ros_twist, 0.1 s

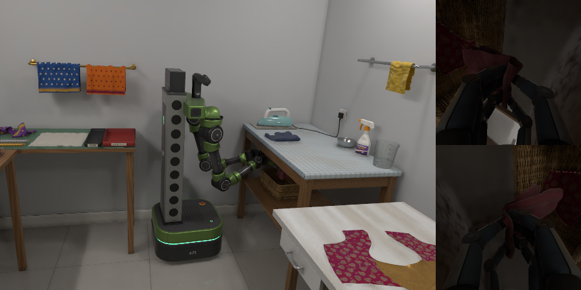R 723 -17 617, 87 18 -47, -47 0 -88, 0, tips 0 -7 144, 12 7 146, -12 9 146. L 723 46 617, 87 -17 -47, 48 3 88, 0, tips 0 7 144, 12 -8 146, -12 -8 147. Base. Camera -484 -2144 1478, 29 91 -30, 96 -29 6

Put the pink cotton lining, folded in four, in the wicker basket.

right_twist: {linear: {x: 0.065, y: 0.004, z: -0.053}, angular: {x: 0.00, y: 0.27, z: 0.00}}
right_gripper: {position: 0.000}
right_thumb: {thumb_x: 0.000, thumb_y: 0.000, thumb_z: 0.000}
right_index: {index_x: 0.000, index_y: 0.000, index_z: 0.000}
right_middle: {middle_x: 0.000, middle_y: 0.000, middle_z: 0.000}
left_twist: {linear: {x: 0.063, y: 0.000, z: -0.050}, angular: {x: 0.00, y: 0.26, z: -0.01}}
left_gripper: {position: 0.000}
left_thumb: {thumb_x: 0.000, thumb_y: 0.000, thumb_z: 0.000}
left_index: {index_x: 0.000, index_y: 0.000, index_z: 0.000}
left_middle: {middle_x: 0.000, middle_y: 0.000, middle_z: 0.000}
cmd_vel: {linear: {x: 0.000, y: 0.000}, angular: {z: 0.00}}
